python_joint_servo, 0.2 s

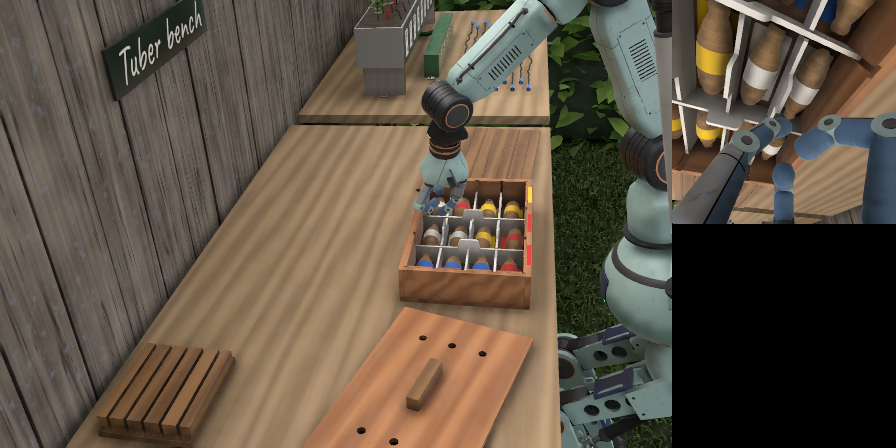R joints -31 5 116 -23 51 44, 358 157 89, 11 -18 -98, 99 4 11, 10, tips 0 0 147, 17 9 109, -16 9 108. Torso joints 156. Base. Camera -30 1434 846, 38 -77 -50, -91 -40 -9
arm.servo_j([-0.546, 0.094, 2.023, -0.404, 0.892, 0.771])
arm.gripper.move(0.010)
arm.move_thumb(0.000, 0.000, 0.147)
arm.move_index(0.017, 0.009, 0.109)
arm.move_middle(-0.016, 0.009, 0.108)
torso.move(0.156)
base.move(0.000, 0.000, 0.000)

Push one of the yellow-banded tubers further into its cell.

arm.servo_j([-0.555, 0.095, 2.021, -0.386, 0.923, 1.029])
arm.move_index(0.017, 0.009, 0.108)
arm.move_middle(-0.017, 0.009, 0.108)
